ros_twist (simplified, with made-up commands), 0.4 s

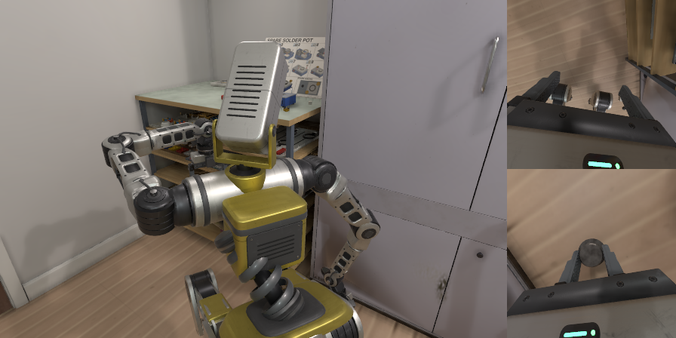R 43 -395 81, -33 -7 -94, -21 98 0, 39. L 403 -1 643, 0 0 -100, 0 -100 0, 110. Base. Camera -611 259 1156, 84 -36 -41, -41 -91 -3

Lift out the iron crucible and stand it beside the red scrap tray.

right_twist: {linear: {x: 0.038, y: 0.012, z: 0.120}, angular: {x: 0.00, y: 0.00, z: 0.00}}
right_gripper: {position: 0.029}
left_twist: {linear: {x: 0.000, y: 0.000, z: 0.000}, angular: {x: 0.00, y: 0.00, z: 0.00}}
left_gripper: {position: 0.110}
cmd_vel: {linear: {x: 0.000, y: 0.000}, angular: {z: 0.000}}
